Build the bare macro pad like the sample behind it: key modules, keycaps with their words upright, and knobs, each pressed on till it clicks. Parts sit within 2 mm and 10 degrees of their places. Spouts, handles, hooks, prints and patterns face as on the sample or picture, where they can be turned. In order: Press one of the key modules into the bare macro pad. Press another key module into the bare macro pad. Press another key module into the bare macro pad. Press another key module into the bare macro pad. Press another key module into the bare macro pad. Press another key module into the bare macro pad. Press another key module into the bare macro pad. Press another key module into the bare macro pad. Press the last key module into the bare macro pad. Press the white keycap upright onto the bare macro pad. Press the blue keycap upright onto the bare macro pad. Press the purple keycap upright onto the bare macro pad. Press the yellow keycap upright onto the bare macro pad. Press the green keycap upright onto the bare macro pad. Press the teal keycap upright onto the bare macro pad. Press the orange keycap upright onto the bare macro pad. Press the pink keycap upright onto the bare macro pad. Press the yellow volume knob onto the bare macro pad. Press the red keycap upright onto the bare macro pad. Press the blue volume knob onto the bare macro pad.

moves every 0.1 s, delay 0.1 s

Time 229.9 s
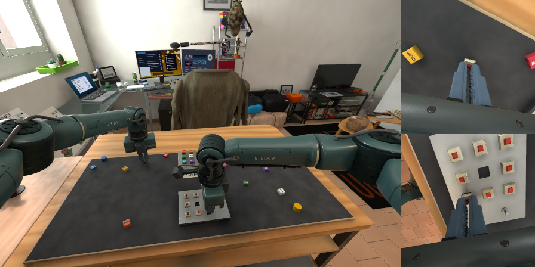C533 R511611321500600500488500599005e583545304 L447615377500600500595500531006e425542309

R500508500
R500509500
R500511500 L500499501
R500513500 L500495501
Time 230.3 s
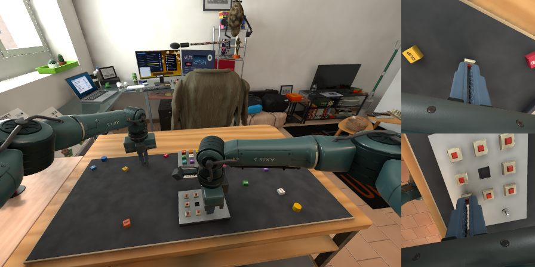C532 R511612322500600500488500599005e583546304 L447615378500600500595500531006e425542309

R500513500 L500488501
R500513500 L499481501e497486498
L499477501e499483500
R500509500 L500479501e498486498
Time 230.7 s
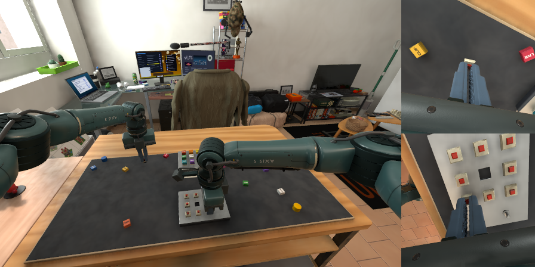C532 R511613322500600500488500599005e583546304 L447608378500600500595500531006e424537309

R500505500 L500485501
R500501500 L500492501
R500498500
hold
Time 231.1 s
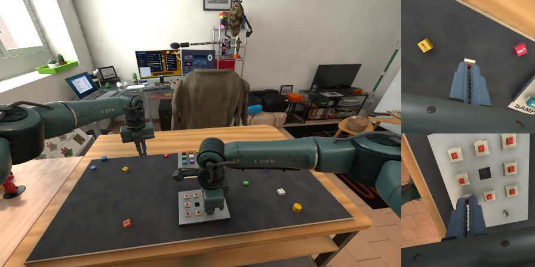C533 R511613321500600500488500599005e583546303 L447604377500600500595500531006e423535308

L500500500
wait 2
R500498500500500500510
R500499500500500500508 L501500499
L505500495
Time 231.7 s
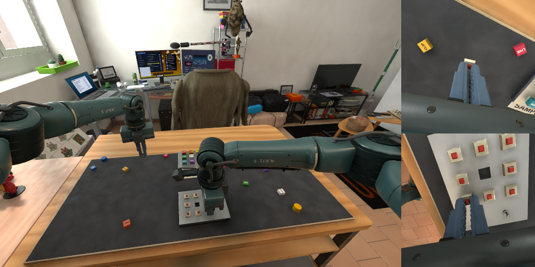C533 R511613321500600500488500599013e583546303 L447604377500600500595500531006e423535308

R500500500 L511500490500501500500
R500493500 L520498482500502500500
R502485501 L528497474500503500500
R514477504500499500500 L534495469500503500500
